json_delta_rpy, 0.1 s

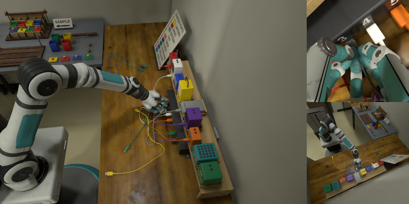R 656 302 27, 66 -3 -75, -75 1 -66, 0, tips 0 -12 142, 12 -3 149, 5 4 145, -6 3 145, -14 -4 148. Base. Camera 511 -348 906, 8 62 -78, 99 -12 1

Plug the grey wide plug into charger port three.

{"arm": {"grip": 0.03}}
